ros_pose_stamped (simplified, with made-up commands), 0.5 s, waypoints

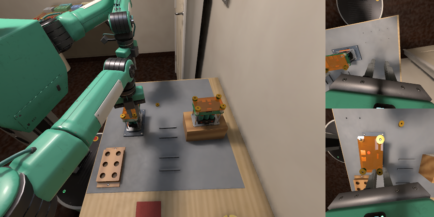R 471 58 120, 0 1 -100, 91 42 1, 19. L 386 281 169, 0 0 -100, 9 100 0, 28. Base. Camera 707 -287 592, -21 63 -75, 97 24 -7
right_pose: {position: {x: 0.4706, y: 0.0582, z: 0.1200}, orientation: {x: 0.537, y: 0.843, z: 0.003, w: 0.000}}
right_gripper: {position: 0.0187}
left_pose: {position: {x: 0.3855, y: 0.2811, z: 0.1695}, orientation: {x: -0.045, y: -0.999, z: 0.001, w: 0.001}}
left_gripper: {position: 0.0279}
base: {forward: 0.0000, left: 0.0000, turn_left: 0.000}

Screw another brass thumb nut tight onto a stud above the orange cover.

right_pose: {position: {x: 0.4700, y: 0.0577, z: 0.1201}, orientation: {x: 0.883, y: 0.469, z: 0.002, w: -0.002}}
right_gripper: {position: 0.0000}
left_pose: {position: {x: 0.3853, y: 0.2808, z: 0.1696}, orientation: {x: -0.045, y: -0.999, z: 0.001, w: 0.001}}
base: {forward: 0.0000, left: 0.0001, turn_left: 0.000}
